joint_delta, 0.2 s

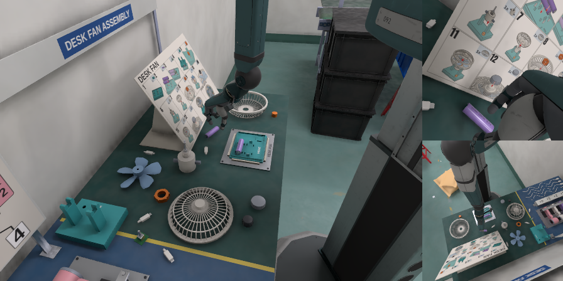R joints 55 84 96 -37 -2, 354 -394 58, -2 -1 -100, 60 -80 -1, 20, tips 15 22 124, 16 72 126, 6 43 74. Torso joints 939. Base. Camera 543 352 608, -17 -76 -63, -97 25 -4

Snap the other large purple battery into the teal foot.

R501501492507507501t500501500i500500500m500500499 B500500500
